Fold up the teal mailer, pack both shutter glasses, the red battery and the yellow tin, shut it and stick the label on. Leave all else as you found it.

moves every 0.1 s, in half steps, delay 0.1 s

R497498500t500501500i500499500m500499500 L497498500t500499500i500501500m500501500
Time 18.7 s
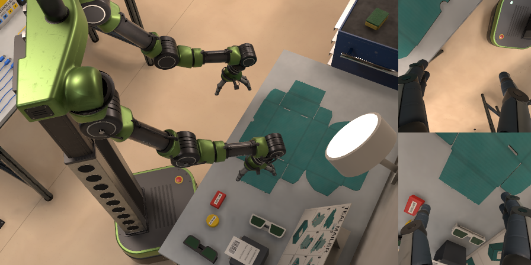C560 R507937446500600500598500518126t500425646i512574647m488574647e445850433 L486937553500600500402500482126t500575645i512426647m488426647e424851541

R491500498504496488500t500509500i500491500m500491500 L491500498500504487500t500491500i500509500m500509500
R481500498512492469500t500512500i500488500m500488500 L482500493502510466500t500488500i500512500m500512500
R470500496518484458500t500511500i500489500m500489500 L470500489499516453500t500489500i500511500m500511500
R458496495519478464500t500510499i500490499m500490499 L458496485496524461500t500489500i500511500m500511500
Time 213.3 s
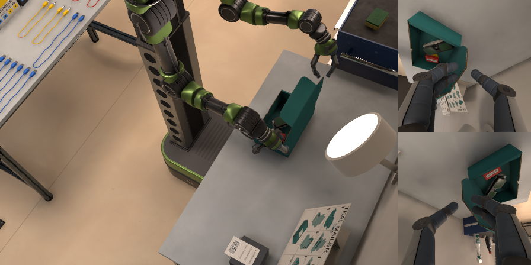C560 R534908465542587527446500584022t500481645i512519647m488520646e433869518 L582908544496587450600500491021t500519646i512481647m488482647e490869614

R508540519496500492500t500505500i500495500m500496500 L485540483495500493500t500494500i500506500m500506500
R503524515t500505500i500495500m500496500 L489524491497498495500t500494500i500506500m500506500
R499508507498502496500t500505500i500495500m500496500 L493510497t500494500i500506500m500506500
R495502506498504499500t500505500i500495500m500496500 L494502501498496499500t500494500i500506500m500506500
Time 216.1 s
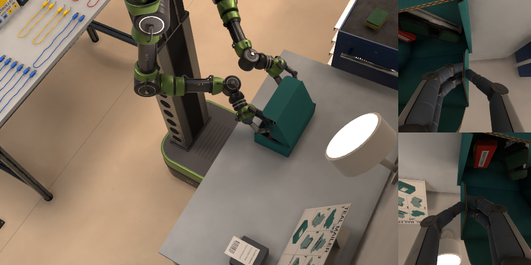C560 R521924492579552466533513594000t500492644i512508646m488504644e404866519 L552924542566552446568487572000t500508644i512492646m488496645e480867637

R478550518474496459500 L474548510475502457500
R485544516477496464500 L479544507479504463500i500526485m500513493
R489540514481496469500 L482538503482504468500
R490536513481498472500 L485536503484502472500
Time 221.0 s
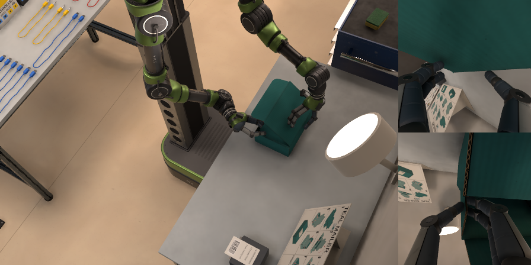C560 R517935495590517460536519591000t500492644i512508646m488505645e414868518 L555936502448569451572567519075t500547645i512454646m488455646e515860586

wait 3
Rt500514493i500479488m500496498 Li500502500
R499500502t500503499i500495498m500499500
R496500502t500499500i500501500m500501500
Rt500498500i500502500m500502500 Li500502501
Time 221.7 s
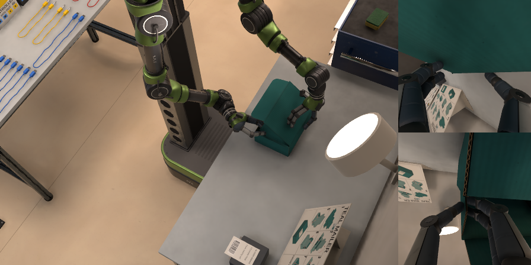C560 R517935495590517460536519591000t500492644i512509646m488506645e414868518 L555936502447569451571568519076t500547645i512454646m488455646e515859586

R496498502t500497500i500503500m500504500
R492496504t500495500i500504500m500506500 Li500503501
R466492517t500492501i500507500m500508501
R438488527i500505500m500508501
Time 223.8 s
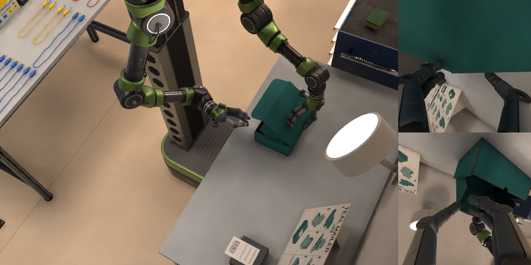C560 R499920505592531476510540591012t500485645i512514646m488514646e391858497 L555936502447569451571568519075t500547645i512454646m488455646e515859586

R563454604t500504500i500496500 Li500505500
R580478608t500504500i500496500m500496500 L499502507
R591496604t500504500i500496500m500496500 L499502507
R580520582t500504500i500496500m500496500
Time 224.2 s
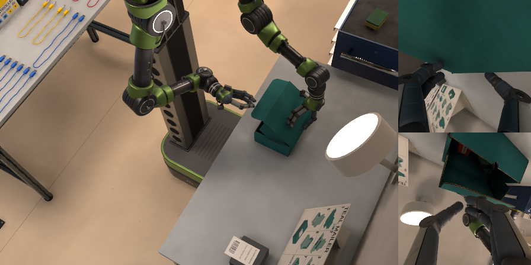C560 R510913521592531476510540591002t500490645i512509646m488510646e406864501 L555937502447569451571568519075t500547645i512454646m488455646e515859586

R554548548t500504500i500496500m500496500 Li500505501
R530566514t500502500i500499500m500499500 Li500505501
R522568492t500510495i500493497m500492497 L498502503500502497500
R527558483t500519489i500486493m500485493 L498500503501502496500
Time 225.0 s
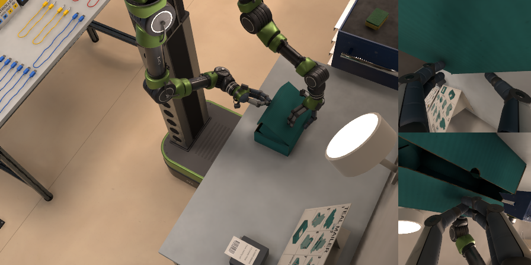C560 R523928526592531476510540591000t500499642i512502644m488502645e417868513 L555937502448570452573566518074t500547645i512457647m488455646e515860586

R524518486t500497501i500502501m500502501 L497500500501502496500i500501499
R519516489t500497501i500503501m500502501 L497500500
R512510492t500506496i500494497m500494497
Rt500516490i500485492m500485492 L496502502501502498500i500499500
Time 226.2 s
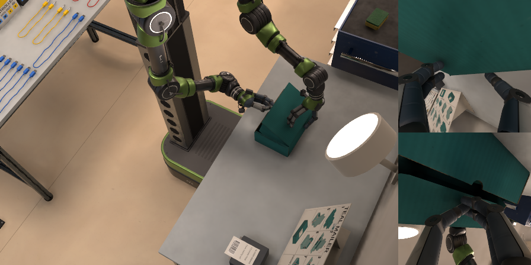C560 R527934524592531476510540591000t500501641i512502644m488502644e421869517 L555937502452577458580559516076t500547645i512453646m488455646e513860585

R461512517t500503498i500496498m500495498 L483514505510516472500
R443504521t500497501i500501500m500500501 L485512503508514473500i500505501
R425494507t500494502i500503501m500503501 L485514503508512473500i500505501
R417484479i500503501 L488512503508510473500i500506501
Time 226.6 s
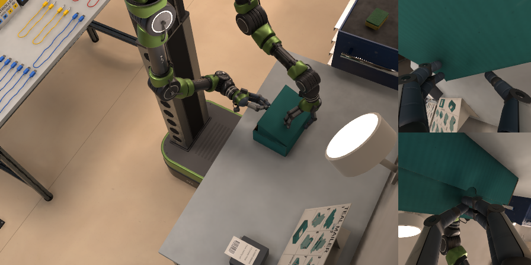C560 R519935527592531475511540591000t500498642i512504645m488504646e420868514 L553939502460585466588546511077t500547645i512451647m488455646e509861586

R413480451 L488512503507510472500
R414478434i500502501m500502501 L489510504508510471500i500506500
R431480442 L490510503508510471500i500506500
R459486465 L490512503507508469500i500506500
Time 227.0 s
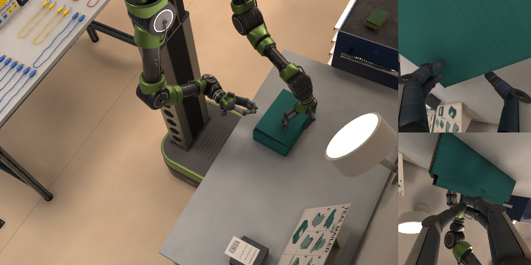C560 R504932518592531475511540591000t500495643i512506646m488506646e409865502 L552940503472592472595531508076t500547645i512453647m488455646e505863587

R484494488t500509496i500493497m500492497 L493510502504506473500i500506500
Rt500519490i500485493m500484492
Rt500522486i500481490m500481489
Rt500515491i500487493m500487493
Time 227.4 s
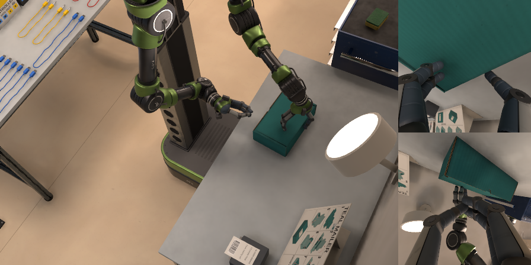C560 R502931516592531475511540591000t500500641i512502645m488503645e407864501 L552941503481595474598521507076t500547645i512453646m488455646e503864588

Rt500506496i500493496m500493496 Li500506501
Rt500499500i500498499m500498499
R499498502t500494503i500503502m500503502 Li500507501
Rt500494503i500504502m500503502
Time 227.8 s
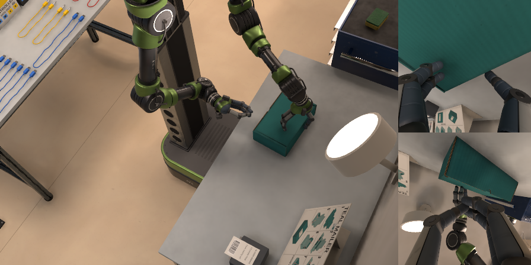C560 R503931516592531475511540591000t500498641i512503645m488504645e407864501 L552941502481595474597521507076t500547645i512453646m488455646e503864588

R498498493503504502500t500493503i500505502m500505502 L502498504500498497500t500495500m500505500
R493498479508512506500t500485503i500513502m500513502 L510478500496492499500
R489498463515522510500t500477502i500521501m500521501 L514466498490482503500t500495500i500506500m500505500
R486498453518528512500t500478501i500521500m500521500 L514464498484472508500t500495500i500505500m500505500
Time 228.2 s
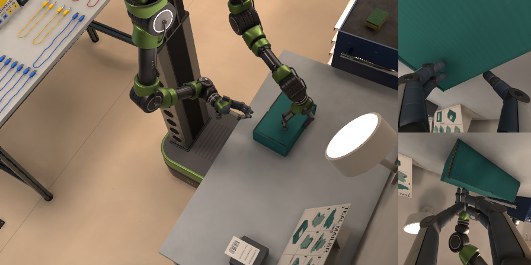C560 R502931513589535471515536592014t500484645i512515648m488515647e405864501 L553938502482594472597522510067t500542645i512459647m488459646e503864589

R485496445521534512500 L507474503480464512500t500495500i500505500m500505500
R485496439524538512500t500494500i500507499 L505482507479460514500t500495500i500505500m500505500
R484496436527542511500m500502500 L504486511478458515500t500495500i500505500m500505500
R484498433530544511500 L506486512476454517500t500495500i500505500m500505500
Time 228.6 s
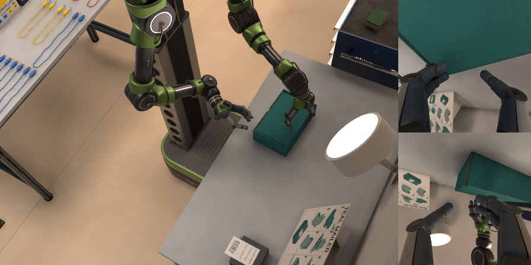C560 R499931502579545459533525591042t500470645i512529647m488529647e399863504 L554934502483589457591531528056t500537645i512464647m488464646e501865593

R482498432531544509500 L508486516475448521500t500495500i500505500m500505500
R484496431531546507500i500499500 L506486518473440524500t500495500i500505500m500505500
R484496431532546502500t500501500m500499499 L508484522472434526500t500495500i500505500m500505500
R484496431533546501500 L506486525472430529500t500495500i500505500m500505500
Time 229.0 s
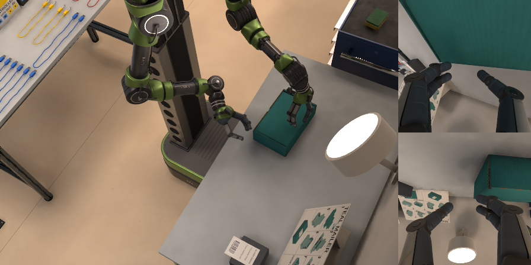C560 R496931490565557450555510583042t500470645i512529647m488529647e395862513 L556932505489579439572549550044t500531645i512469647m488470647e499867599

R482498429532546498500 L504486527473430530500t500495500i500505500m500505500
R482498427532546498500 L506486525472430532500t500495500i500505500m500505500
R482498424532544495500 L506486525475428531500t500495500i500505500m500505500
R481496421533544491500 L506488528477428533500t500495500i500505500m500505500
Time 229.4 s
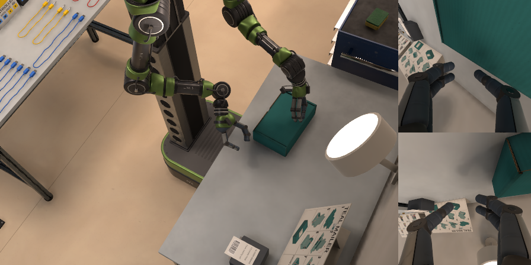C560 R493931477552567447575495566040t500471645i512528647m488528646e396863524 L557929508505567426537568564033t500525645i512475647m488476647e495868605

R480496420533544488500 L504488527478428534500t500495500i500505500m500505500
R478496416532544485500 L503488528478428534500t500495500i500505500m500505500
R476498412531542484500 L504486527480428535500t500495500i500505500m500505500
R477498407531540481500 L504488527481428536500t500495500i500505500m500505500
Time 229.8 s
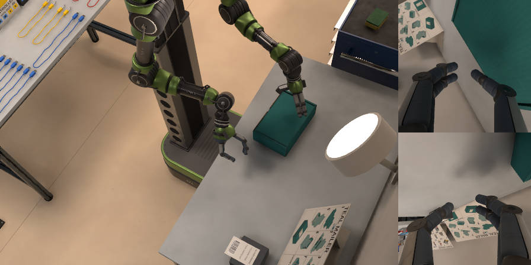C560 R489931463544573448588477542040t500471645i512528647m488528646e403865533 L559927513524561424494579561021t500519645i512480647m488481647e491869610

R475498403530538478500 L504486527483430537500t500495500i500505500m500505500
R473498399528536474500 L504488527486430537500t500495500i500505500m500505500
R471498398527534470500 L504486527486430537500t500495500i500505500m500505500
R470498397524532470500 L504486527487428538500i500505500m500504500
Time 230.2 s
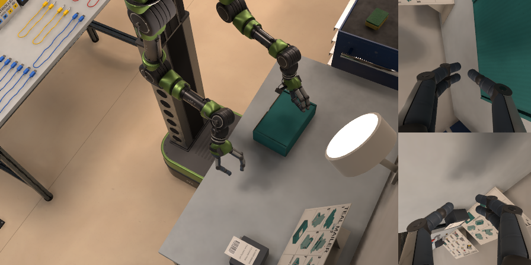C560 R485931446545575452589458517040t500471645i512528647m488528646e415867535 L560925517541561433454578543009t500513645i512486647m488487647e489869612

R470498397522528469500 L504486527489428540500t500494498i500505498m500505498
R470500397519524469500 L504486527490428541500t500499500i500502500m500502500
R471500395518520468500 L507486526492430542500i500501500
R471500395516518467500 L507486526493430543500t500502501
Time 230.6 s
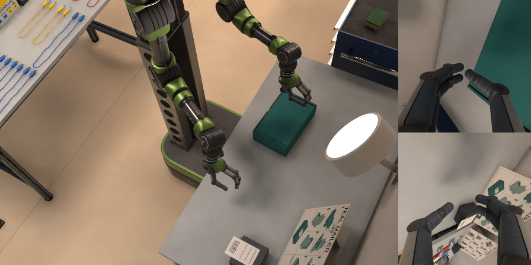C560 R480931428552572454581441498040t500471645i512528647m488528646e425869529 L562923522551569449425565513003t500510645i512490646m488490646e489869613

R473498415511514473500 L507488523497444536500
R483498448505508484500 L504492514498464522500
hold
hold
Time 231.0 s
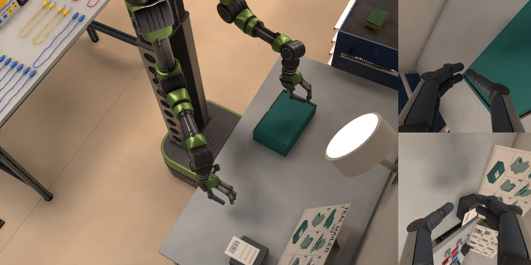C560 R477931417558568455573432491040t500471645i512528647m488528646e429869521 L563922525551577462415552491004t500511645i512490646m488490647e490869611

hold
hold
R499498502
hold
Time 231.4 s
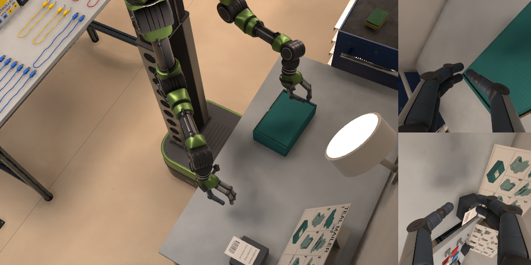C560 R477931417558568454573432491040t500471645i512528647m488528646e429869521 L563922525551577461415552491004t500511645i512490646m488490647e490869611

R494500482502502494500 L501496506499488507500
R486500450505506481500 L504492514500468523500
R477500420508508471500 L507486521500448536500
R472500401509510466500 L510486523501436544500
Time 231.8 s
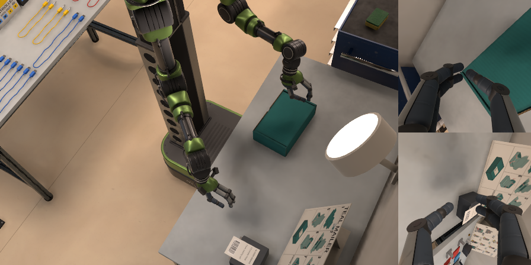C560 R476931412561565455568428488040t500471645i512528647m488528646e429869519 L563921526549580467413546482004t500511645i512490646m488490647e491869611

R470500397509508466500 L511486524503432548500
R472500401509508469500 L510486526504434549500
R473498412508508471500 L512484527506436551500
R476498424507506475500 L512486527508436550500
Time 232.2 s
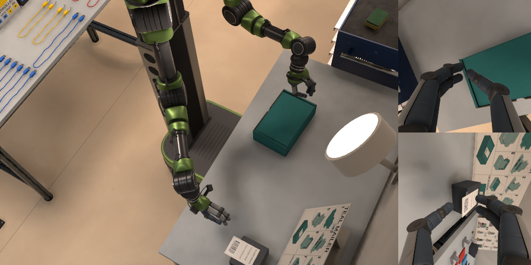C560 R471932393571553455550416480040t500471645i512528647m488528646e431866498 L565919531532594487419520445004t500511645i512490646m488490647e497868606

R481496441506504479500 L513486526510440552500
R485496458506504487500 L511488524511444550500
R492496475505502491500 L509490520512458540500
R496498489 L504494514507474523500
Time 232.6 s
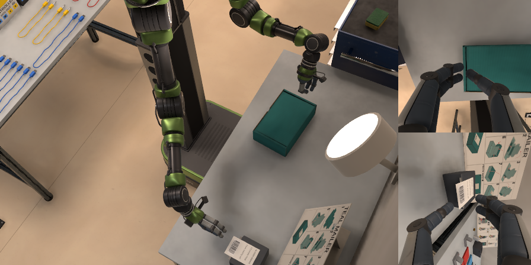C560 R468932384576547455541412476040t500471645i512528647m488528646e430863488 L566917535506600500438503422004t500511645i512490646m488490647e506866601

hold
hold
R498496503 L498498503500500500500
hold
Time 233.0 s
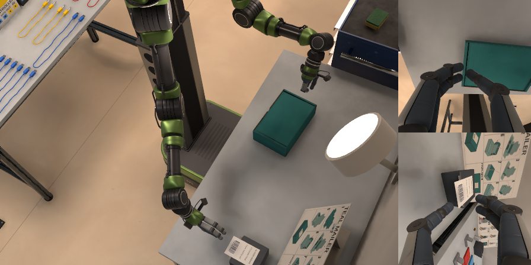C560 R468931383576547455540412476040t500471645i512528647m488528646e430862486 L567917536501600501442502419004t500511645i512490646m488490647e507866601

hold
hold
L502500501
R502498504 L502500504
hold
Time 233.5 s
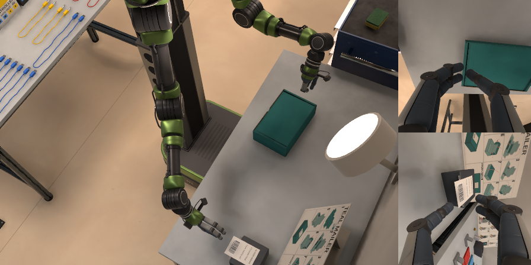C560 R468931383576547455540412476040t500471645i512528647m488528646e430862486 L567917535501600502442502419004t500511645i512490646m488490647e507866601

hold
hold
hold
R500502503 L499504502
R499514502e501518498 L499516502e502518497
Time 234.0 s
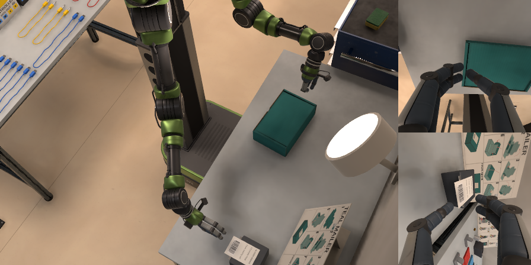C560 R468932384576547455540412476040t500471645i512528647m488528646e430862487 L567917536501600502442502419004t500511645i512490646m488490647e507866601

R499532502e500536500 L499534502e502536497
R499544502e502552501 L500546503e503550500
R500544503e502550501 L500544503e503548500
R500530503e500534500 L500532503e501534498
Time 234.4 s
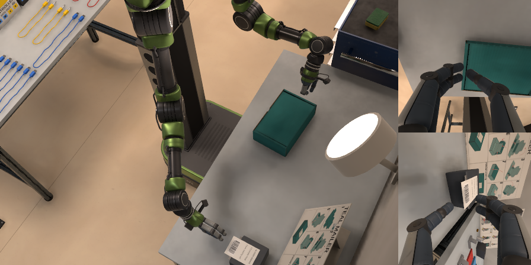C560 R468938383576547455540412476040t500471645i512528647m488528646e430869487 L567924536501600502442502419004t500511645i512490646m488490647e507872601

hold
hold
hold
R526508487t500503500i500496500m500497500
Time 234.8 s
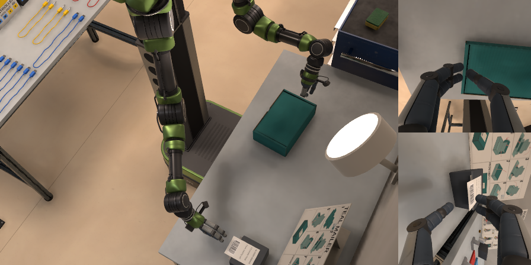C560 R468940384576547455540412476040t500471645i512528647m488528646e430871487 L567926536501600502442502419004t500511645i512490646m488490647e507875601

R550516473500498500500t500504500i500495500m500496500
R563516466t500504500i500495500
R555512470t500504500i500495500m500496500
R535504482t500504500i500495500m500496500
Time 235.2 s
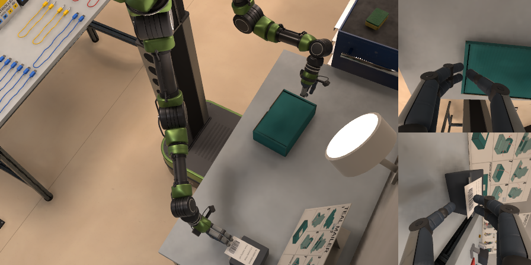C560 R477943378576547456540412476031t500475645i512523647m488524646e433867478 L567926535501600502442502419004t500511645i512490646m488490647e507875601

Rt500504500i500495500m500496500
Rt500504500i500495500m500496500
Rt500504500i500495500m500496500
Rt500504500i500495500m500496500
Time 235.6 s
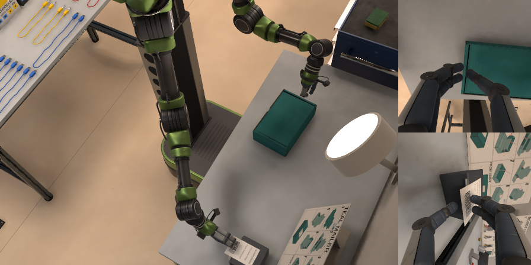C560 R479943377576547456540412476021t500480645i512517647m488519646e434866476 L567926536501600502442502419004t500511645i512490646m488490647e507875601

Rt500504500i500495500m500496500
Rt500504500i500495500m500496500
Rt500504500i500495500m500496500
Rt500504500i500495500m500496500
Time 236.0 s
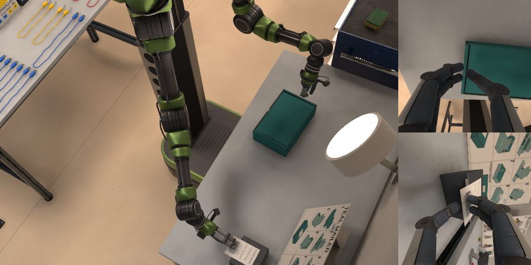C560 R479943377576547456541412476013t500484645i512512647m488515646e434866476 L567926536501600502442502419004t500511645i512490646m488490647e507875601

Rt500504500i500495500m500496500
Rt500504501i500500499m500496501
Rt500504500i500500499m500496500
Rt500505500m500495500
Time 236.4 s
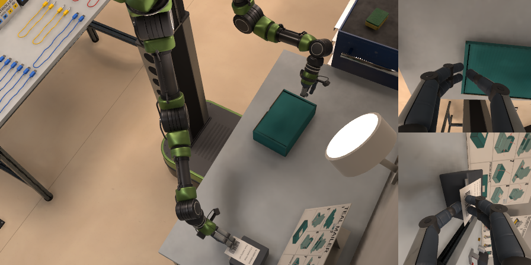C560 R479943377576547456540412476004t500489646i512511647m488511647e434866476 L567926536501600502442502419004t500511645i512490646m488490647e507875601

R499494502t500505500m500499500
R498482503t500503499i500497499m500497499
R498466503t500505497i500495498m500495497
R496454505t500506496i500493498m500492497
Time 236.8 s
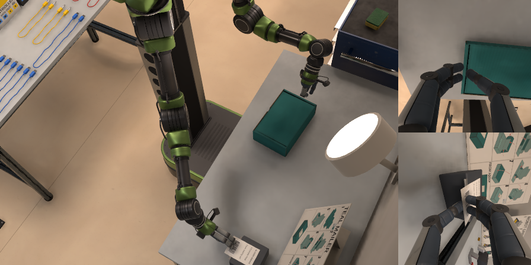C560 R479941377576547456541412476000t500493645i512509646m488509647e434867478 L567926536501600502442502419004t500511645i512490646m488490647e507875601

R492448507t500507497
R487442510i500494498
R483438512t500507497i500493497
R479434514t500508496m500494498
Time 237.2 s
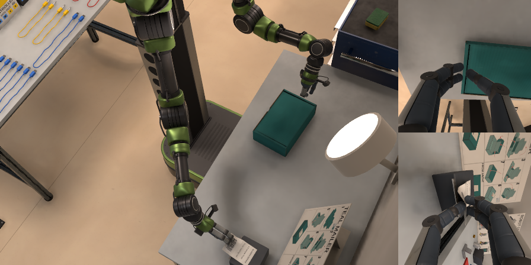C560 R477932378576547456541412476000t500494644i512508646m488507646e433869482 L567926536501600502442502419004t500511645i512490646m488490647e507875601

R478434515i500492497
R478434515t500509496m500493497
R479438514i500491497m500492497
R484454510t500510495i500491496
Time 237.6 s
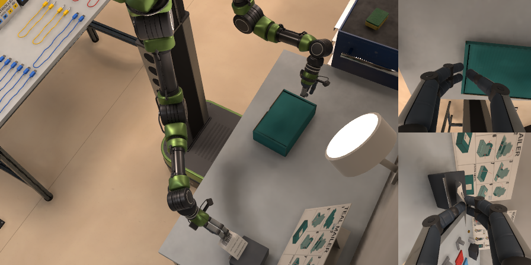C560 R473921380576547455541412476000t500494644i512507646m488507646e431871487 L567926536501600502442502419004t500511645i512490646m488490647e507875601

Rt500511494i500490495m500491496
Rt500512494i500489495m500491496
R500496503m500490495
Rt500513493i500488495m500489495
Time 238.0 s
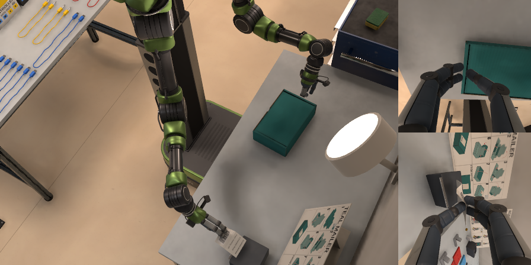C560 R472919381576547456541412476000t500495644i512507646m488506646e431872488 L567926536501600502442502419004t500511645i512490646m488490647e507875601

Rt500514493
R511492524t500515492i500487494m500489495
R533486562
R555480601t500516491i500486493m500487494
